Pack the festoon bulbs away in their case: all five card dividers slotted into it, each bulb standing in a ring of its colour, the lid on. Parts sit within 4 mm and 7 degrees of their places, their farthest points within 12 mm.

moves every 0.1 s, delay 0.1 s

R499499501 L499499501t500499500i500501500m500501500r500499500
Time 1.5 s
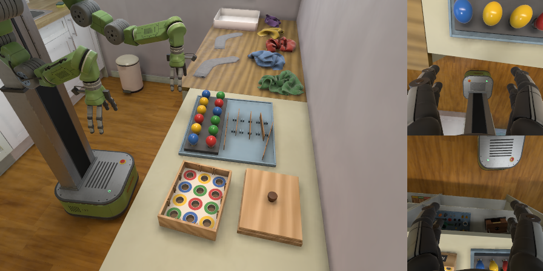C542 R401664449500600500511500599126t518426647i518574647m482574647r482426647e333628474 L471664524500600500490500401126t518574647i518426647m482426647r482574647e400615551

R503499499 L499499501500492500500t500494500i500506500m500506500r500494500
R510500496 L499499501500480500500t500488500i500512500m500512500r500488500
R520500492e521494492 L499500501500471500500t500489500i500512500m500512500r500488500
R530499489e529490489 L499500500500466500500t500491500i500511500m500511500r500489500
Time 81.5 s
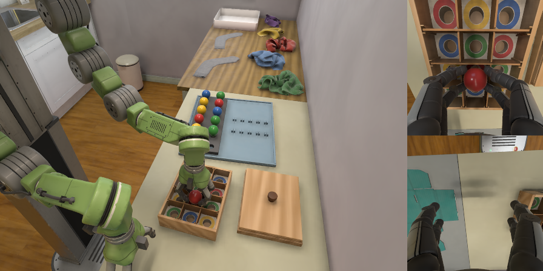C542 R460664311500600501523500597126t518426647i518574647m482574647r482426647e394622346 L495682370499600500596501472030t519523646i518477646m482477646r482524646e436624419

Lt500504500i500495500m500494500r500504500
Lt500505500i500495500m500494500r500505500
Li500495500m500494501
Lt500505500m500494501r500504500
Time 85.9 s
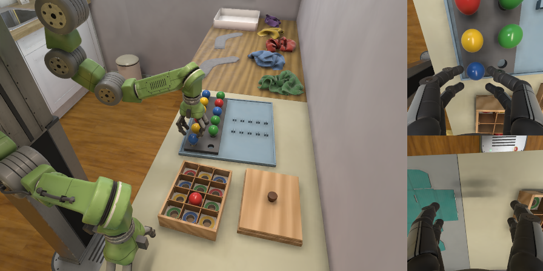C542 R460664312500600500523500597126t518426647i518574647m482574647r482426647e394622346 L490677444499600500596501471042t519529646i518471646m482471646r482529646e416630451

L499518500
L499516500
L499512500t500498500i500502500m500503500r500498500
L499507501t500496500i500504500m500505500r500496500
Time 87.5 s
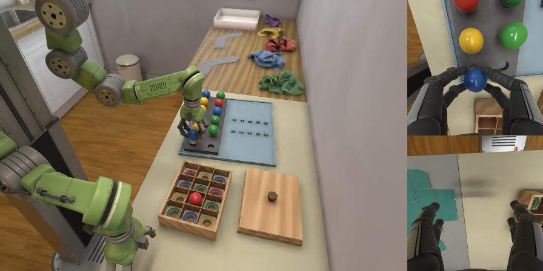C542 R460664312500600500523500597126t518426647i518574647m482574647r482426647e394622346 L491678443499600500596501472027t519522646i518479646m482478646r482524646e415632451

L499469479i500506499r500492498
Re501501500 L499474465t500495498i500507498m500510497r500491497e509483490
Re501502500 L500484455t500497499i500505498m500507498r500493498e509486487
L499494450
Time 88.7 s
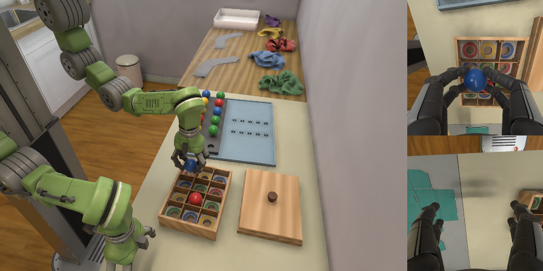C542 R460664311500600500523500597126t518426647i518574647m482574647r482426647e394623346 L491666387499600501596501472025t518521645i518480645m482478646r482523646e429623430

L499500449
L499501450
L499505457
L499509466
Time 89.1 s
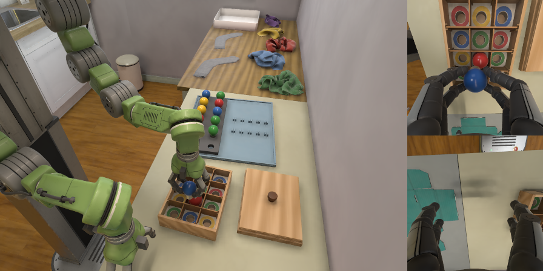C542 R460664311500600500523500597126t518426647i518574647m482574647r482426647e394623346 L491666364499600501596502471025t518521645i518480645m482478646r482523646e435618417

L499512479
L500512491
L500508499
L500502501t500496499i500506499m500510497r500491498
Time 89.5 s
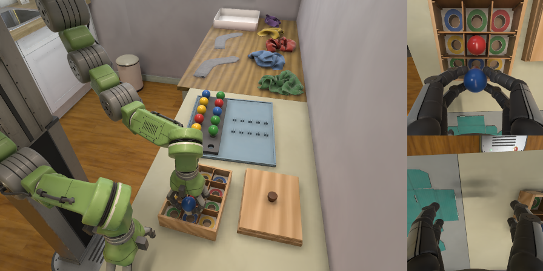C542 R460664311500600501523500597126t518426647i518574647m482574647r482426647e394623346 L490672356499600501596501472025t518521645i518480645m482478646r482523646e437616410

Lt500497499i500504499m500507497r500493498
Lm500507498
hold
hold
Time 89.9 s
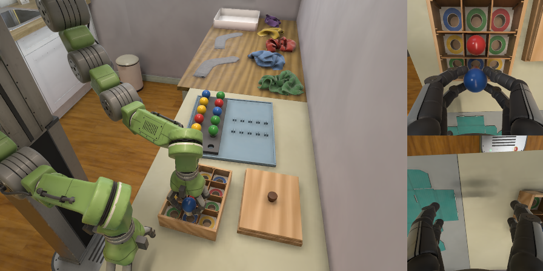C542 R460664311500600501523500597126t518426647i518574647m482574647r482426647e394623346 L491672356499600500596501472026t518522645i518479646m482478646r482523646e437617410

L499499502
L500499503
hold
hold
hold
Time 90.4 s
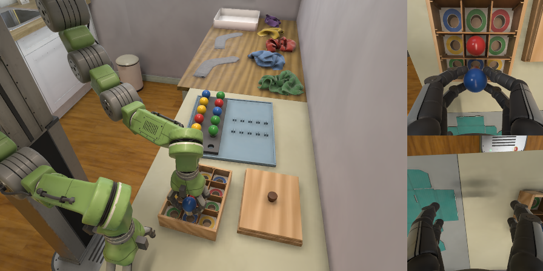C542 R460664311500600501523500597126t518426647i518574647m482574647r482426647e394623346 L491672356499600500596501472026t518522645i518479646m482478646r482523646e437617411

L498506501
L498513501
L499517502
L500516501
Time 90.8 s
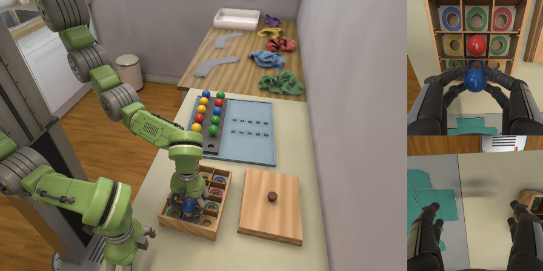C542 R460664311500600501523500597126t518426647i518574647m482574647r482426647e394623346 L491675356499600500596501472026t518522645i518479646m482478646r482523646e437618411

L499515502
L499512502t500498500i500504499m500506499r500495499
L499506501t500499500i500501500m500502500r500498500
L499501501t500501500i500499500m500499500r500501500
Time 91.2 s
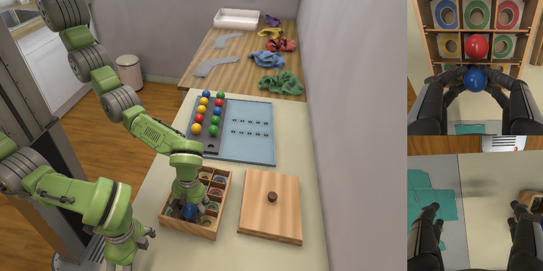C542 R460664311500600501523500597126t518426647i518574647m482574647r482426647e394623346 L491681356499600500596501472026t518522645i518479646m482478646r482523646e437619411

Lt500501500r500501500
Lt500502500i500498500m500497500r500502500
Lt500502500i500497500m500497500r500503500
Lt500503500i500496500m500495500r500504500
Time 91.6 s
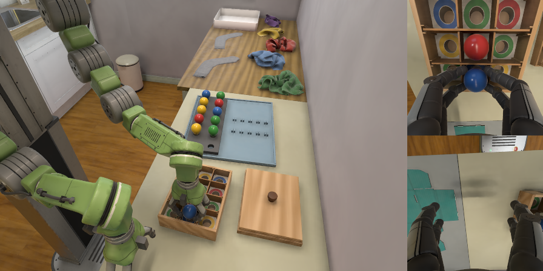C542 R460664311500600501523500597126t518426647i518574647m482574647r482426647e394623346 L491682356499600500596501472029t519523646i518478646m482477646r482525646e437619411

Lt500503500m500495500r500504500
Lr500504500
Lm500495501r500504500
Lt500502500m500495501
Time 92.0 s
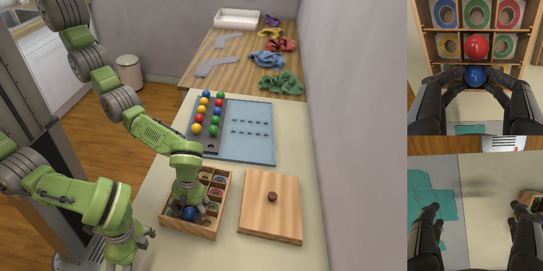C542 R460664311500600501523500597126t518426647i518574647m482574647r482426647e394623346 L491682356499600500596501472034t519525646i518475646m482475645r482527646e437619411

L499497501t500503500
L499495501m500494501r500503501
L499496501m500496501r500500501
Li500498500m500500501
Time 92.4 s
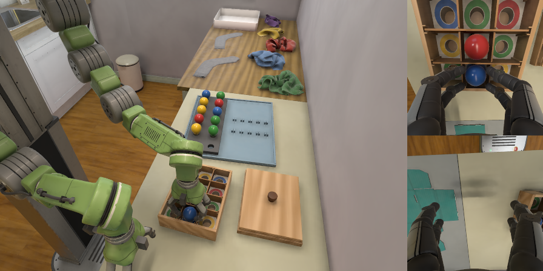C542 R460664311500600501523500597126t518426647i518574647m482574647r482426647e394623346 L491681356499600500596501472037t519528646i518475646m482471646r482530646e437619411

Lt500500501i500497501m500501500
hold
L500498502t500500501m500501500
L500492503t500501500
L501485507i500499500
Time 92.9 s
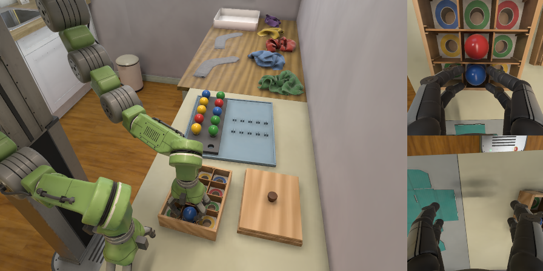C542 R460664311500600501523500597126t518426647i518574647m482574647r482426647e394623346 L491680356499600500596501472040t519528646i518472646m482471646r482529647e437619411

L503482519
L506482533
L509489545
L510497552
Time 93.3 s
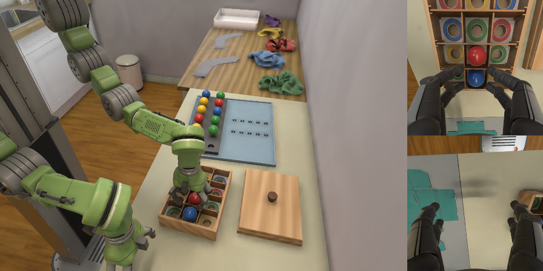C542 R460664311500600501523499597126t518426647i518574647m482574647r482426647e394623346 L492674364499600500596500472042t519529646i518471647m482471647r482529647e436620416

L511501554
L511501553
L511501553
L511501553
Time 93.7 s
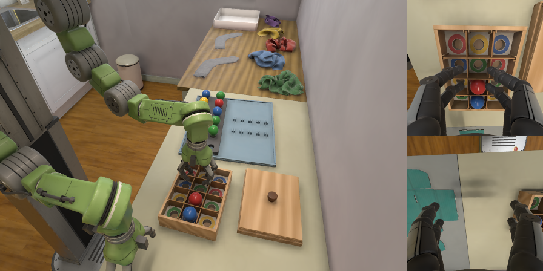C542 R460664311500600501523499597126t518426647i518574647m482574647r482426647e394623346 L497673386499600499596500472042t519529646i518471647m482471647r482529647e434625428

L511501553
L510501553
L511501553
L511501553
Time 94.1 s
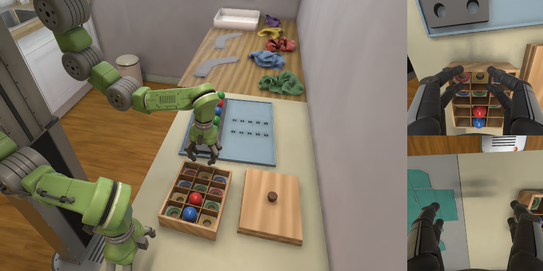C542 R460664311500600501523499597126t518426647i518574647m482574647r482426647e394623346 L502674409499600499596501472042t519529646i518471647m482471647r482529647e432626438

L511501553
L511501553
L510501553
L510501551
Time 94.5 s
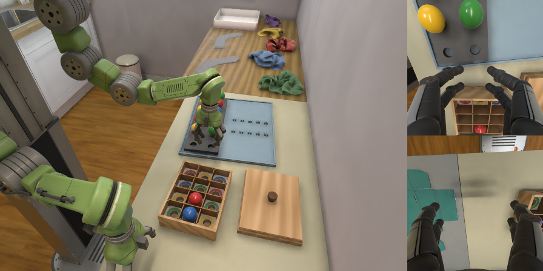C542 R460664311500600501523500597126t518426647i518574647m482574647r482426647e394623346 L507674432499600499596501472042t519529646i518471647m482471647r482529647e433626446

L509500545
L508500538
L506500529
L503500519
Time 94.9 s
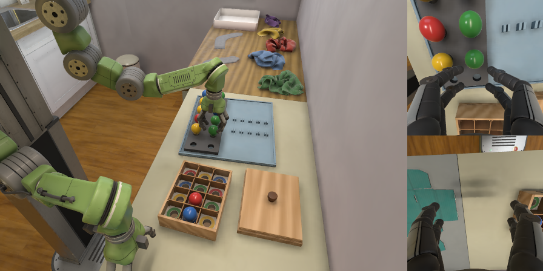C542 R460664312500600500523500597126t518426647i518574647m482574647r482426647e394623346 L511675452499600499596501472042t519529646i518471647m482471647r482529647e435625453

L500500509
L499499503
hold
hold
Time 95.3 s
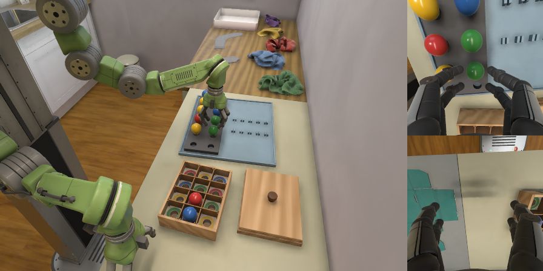C542 R460664312500600500523500597126t518426647i518574647m482574647r482426647e394623346 L512675457499600500596501472042t519529646i518471647m482471647r482529647e436625454

hold
hold
L499499499
hold
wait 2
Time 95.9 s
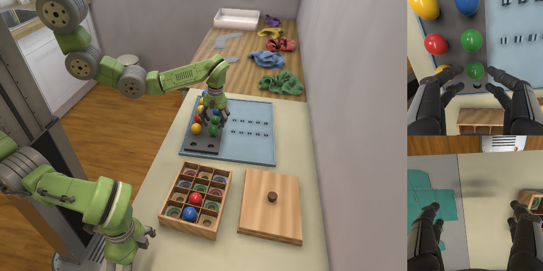C542 R460664312500600500523500597126t518426647i518574647m482574647r482426647e394623346 L512675457499600500596501472042t519529646i518471647m482471647r482529647e436625454

L498506500
L498512500
L498516501
L499517501
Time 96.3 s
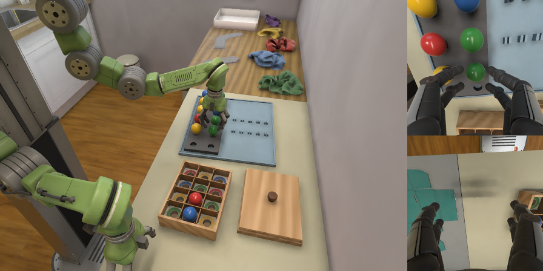C542 R460664312500600500523500597126t518426647i518574647m482574647r482426647e394623346 L512679457499600500596501472042t519529646i518471647m482471647r482529647e436626454

L499515500
L499511500t500498500i500503500m500503500r500497500
L499507500t500496500i500505500m500505500r500495500
Lt500496500m500505500r500495500
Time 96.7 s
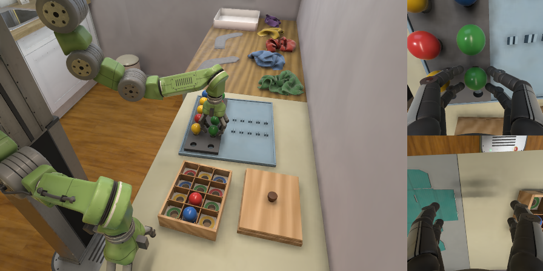C542 R460664312500600500523500597126t518426647i518574647m482574647r482426647e394623346 L512685457499600500596501472040t519528646i518472647m482472647r482528647e435628454

L498500500t500496500i500505500m500505500r500495500
Lt500496500i500504500
Lt500498500i500504499m500504499r500496499
Lt500495498i500508497m500509497r500491497
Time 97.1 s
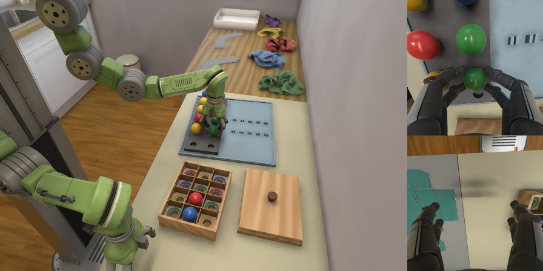C542 R460664312500600500523500597126t518426647i518574647m482574647r482426647e394623346 L512685457499600500596501472031t519524646i518477647m482477647r482524647e435628454

Li500509497m500509497
L499496500i500508498
L499491500r500491498
L499485500t500496499m500508498
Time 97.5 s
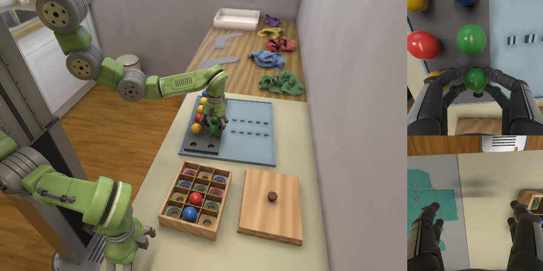C542 R460664312500600500523500597126t518426647i518574647m482574647r482426647e394623346 L512684457499600500596501472028t519523646i518479646m482479646r482522646e435628454

L499479500
L498474495t500495499i500508498
L495471488r500490497
L489476474i500509497m500509497
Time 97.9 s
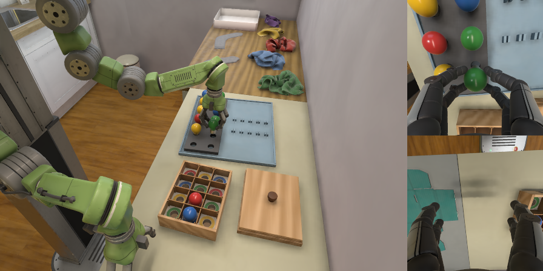C542 R460664312500600500523500597126t518426647i518574647m482574647r482426647e394623346 L511675456500600500596500472028t519523646i518479646m482479646r482522646e435626454

L485484460t500494498i500510497m500511497r500488496
L482492453i500511497
L481497451
L481500452
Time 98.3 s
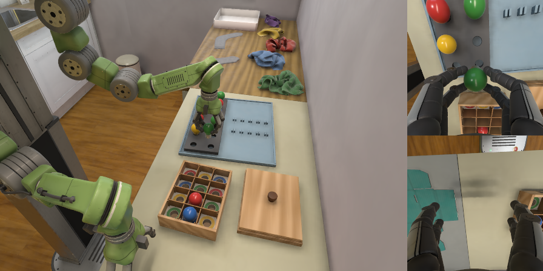C542 R460664312500600500523500597126t518426647i518574647m482574647r482426647e394623346 L505669438500600500596501472027t519522646i518479646m482479646r482522646e431625449

L482500452
L482500452
L481499452
L481499452
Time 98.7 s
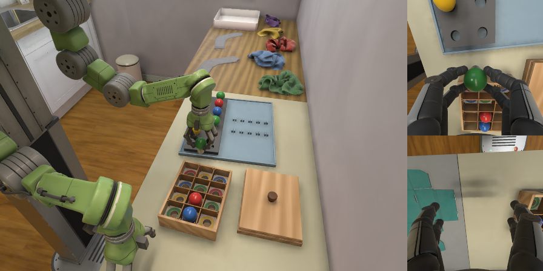C542 R460664312500600500523500597126t518426647i518574647m482574647r482426647e394623346 L498669417499600501596501472027t519522646i518479646m482479646r482522646e428626442

L481499452
L481499452
L482499453
L482500453
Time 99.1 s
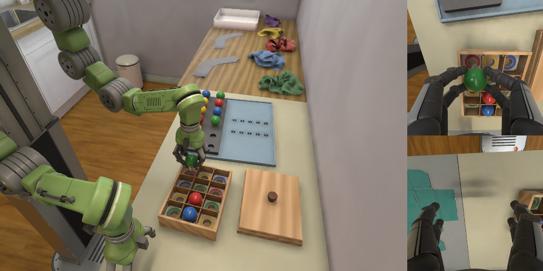C542 R460664311500600500523500597126t518426647i518574647m482574647r482426647e394623346 L490669396499600501596501472027t519522646i518479646m482479646r482522646e426627435

L482499453
L481499453
L482499454
L484500459
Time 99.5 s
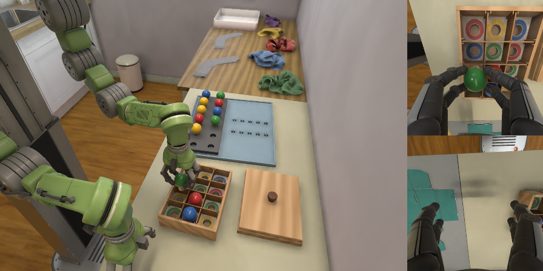C542 R460664311500600500523500597126t518426647i518574647m482574647r482426647e394623346 L482670375499600501596501472027t519522646i518479646m482479646r482522646e427626426

L487501467
L490504477
L494505486
L496503495
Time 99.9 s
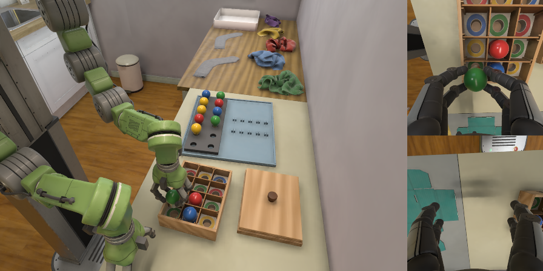C542 R460664311500600501523500597126t518426647i518574647m482574647r482426647e394623346 L477671361499600501596501472027t519522646i518479646m482479646r482522646e427624417

L498500500
hold
hold
hold
hold
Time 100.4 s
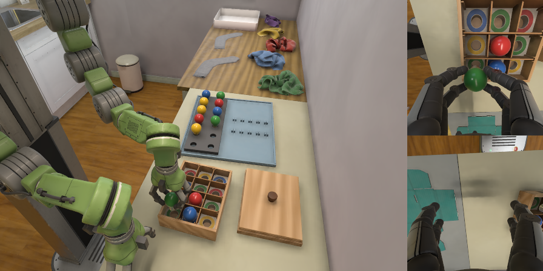C542 R460664311500600501523500597126t518426647i518574647m482574647r482426647e394623346 L477671360499600500596501472027t519522646i518479646m482479646r482522646e427624417

hold
L500499502
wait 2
L499500502
hold
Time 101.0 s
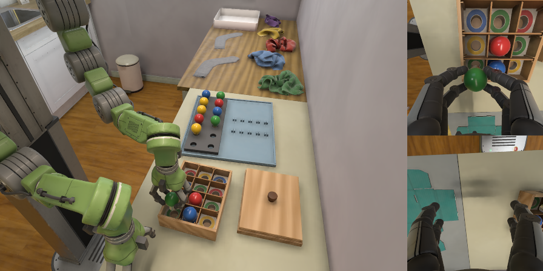C542 R460664311500600501523500597126t518426647i518574647m482574647r482426647e394623346 L477671360499600500596501472027t519522646i518479646m482479646r482522646e427624417

L499503501
L499510501
L499515501
L499517501
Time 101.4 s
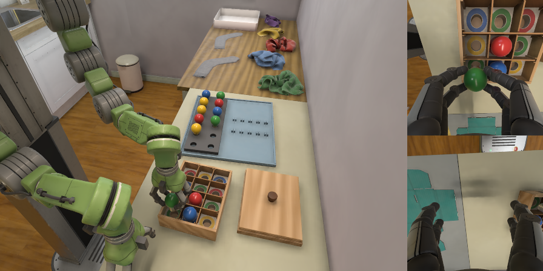C542 R460664311500600501523500597126t518426647i518574647m482574647r482426647e394623346 L477674360499600500596501472027t519522646i518479646m482479646r482522646e427625417

L499516501
L499514501
L499509501t500497499i500505498m500505498r500494498
L499504502t500501500i500501500m500501500r500499500
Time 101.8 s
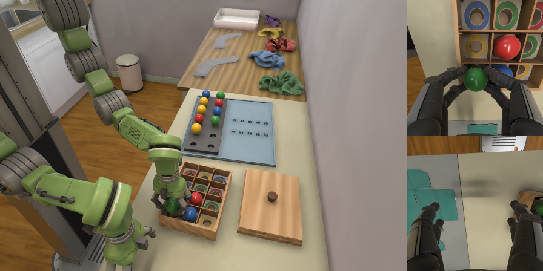C542 R460664311500600501523500597126t518426647i518574647m482574647r482426647e394623346 L477681360499600500596501472027t519522646i518479646m482479646r482522646e427627417

Li500499500m500499500r500501500
Lt500501500i500498500m500498500r500501500
Lt500502500i500497500m500498500r500502500
Lt500503500i500496500m500497500r500503500
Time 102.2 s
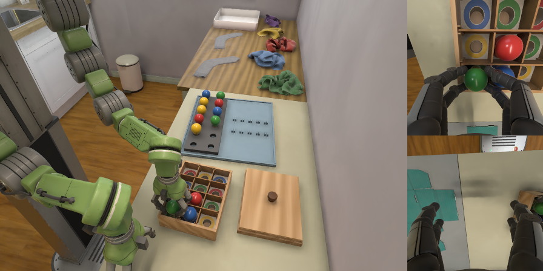C542 R460664311500600501523499597126t518426647i518574647m482574647r482426647e394623346 L477682360499600500596501472030t519524646i518479646m482478646r482524646e427628418

Lt500504500i500494501m500496500r500504500
Lt500504500i500494501m500497500r500504500
Lt500505500i500493501r500504500
Li500492501m500498500r500504500
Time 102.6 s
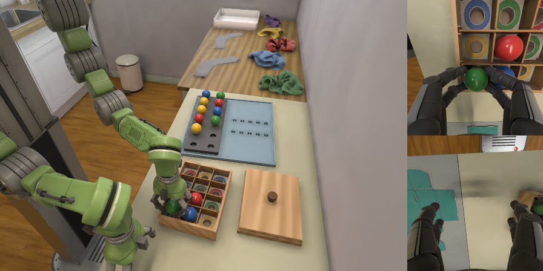C542 R460664311500600501523500597126t518426647i518574647m482574647r482426647e394623346 L477682360499600500596501471032t519525645i518478645m482475646r482526646e427628418

L500499501m500498500
L500496501t500505501i500492501
L500496501i500492502r500503501
L499497501t500500501i500497501m500498500r500500501
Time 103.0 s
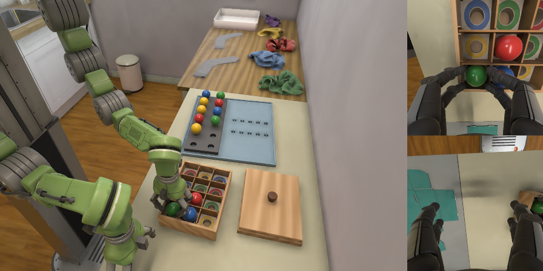C542 R460664311500600501523500597126t518426647i518574647m482574647r482426647e394623346 L477681360499600500596501472040t519529645i518472646m482473646r482529646e427627418

Li500501501
Li500502500m500498501
hold
L500495502
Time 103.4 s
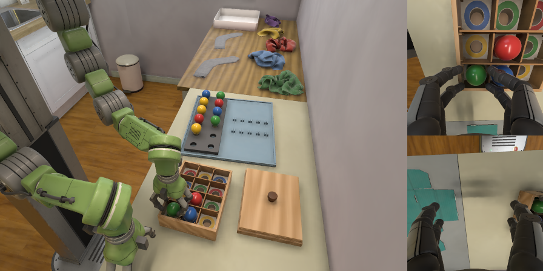C542 R460664311500600501523500597126t518426647i518574647m482574647r482426647e394623346 L477681360499600500596501472043t519529646i518470647m482472646r482529647e427627418

L500489503
L502484512
L505481525
L507484538
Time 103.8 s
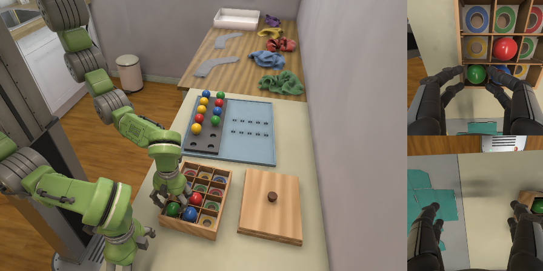C542 R460664311500600501523499597126t518426647i518574647m482574647r482426647e394623346 L478677362499600500596501472042t519529646i518471647m482471647r482529647e427627419

L509492548
L511499553
L511501554
L511501553
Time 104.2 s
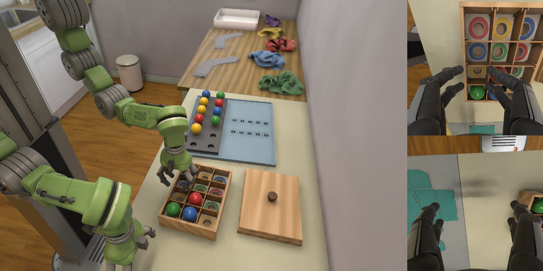C542 R460664311500600501523499597126t518426647i518574647m482574647r482426647e394623346 L482673381499600499596500472042t519529646i518471647m482471647r482529647e424629429

L511501553
L510502553
L510502553
L510501553
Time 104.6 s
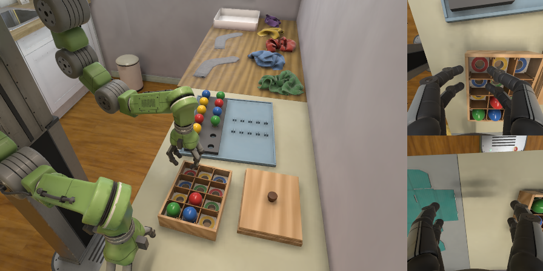C542 R460664311500600501523499597126t518426647i518574647m482574647r482426647e394623346 L486673404499600499596501472042t519529646i518471647m482471647r482529647e421630439

L510501553
L509501553
L508501553
L506501553
